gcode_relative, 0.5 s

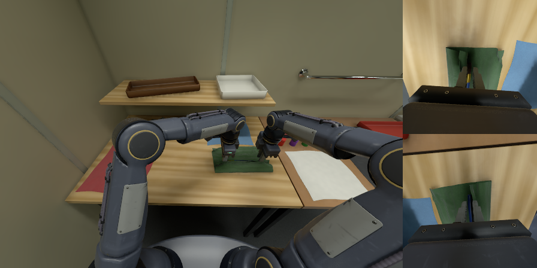R 448 -280 45, 4 0 -100, -100 0 -4, 13. L 451 -110 44, 5 1 -100, 100 0 5, 13. Base. Head 0 42. Camera 56 -1 549, 74 0 -67, 0 -100 0

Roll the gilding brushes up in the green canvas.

T1 G91 G1 X13.7 Y0.6 Z-0.7 A0.0 B-0.6 C0.0 S13.1
T2 G91 G1 X11.9 Y0.3 Z-0.1
